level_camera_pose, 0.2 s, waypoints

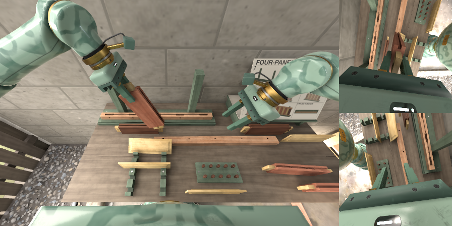R 208 331 231, -48 88 0, 0 0 100, 46. L -126 266 287, 36 93 0, 0 0 -100, 24. Base. Head 0 51. Camera 601, 0 78 62, 100 0 0
R552583308452588500500500600046 L469567322536593500500500400024 B500500500 E500500

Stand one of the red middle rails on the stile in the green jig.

R571588305471596499500501600046 L452573339510599500500500400014 E499499
